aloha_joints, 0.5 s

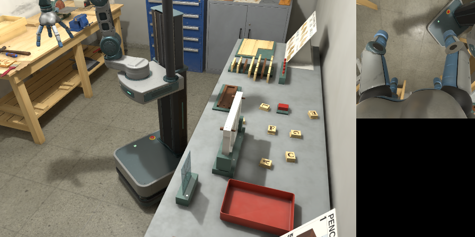R joints 62 -30 -4 94 -4 90 -118, 398 -304 1128, 0 0 -100, 0 100 0, 160, tips 0 -93 158, 93 0 158, 0 93 158, -93 0 158. Torso joints 578. Base. Camera 764 1422 1758, -45 -66 -60, -81 58 -3
[1.087, -0.529, -0.068, 1.637, -0.065, 1.573, -2.064, 1.00, 0.000, -0.093, 0.158, 0.093, 0.000, 0.158, 0.000, 0.093, 0.158, -0.093, 0.000, 0.158, 0.578, 0.000, 0.000, 0.000]

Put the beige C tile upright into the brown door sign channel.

[1.086, -0.529, -0.067, 1.636, -0.064, 1.572, -2.063, 1.00, 0.000, -0.093, 0.158, 0.093, 0.000, 0.158, 0.000, 0.093, 0.158, -0.093, 0.000, 0.158, 0.578, 0.015, 0.001, 0.099]
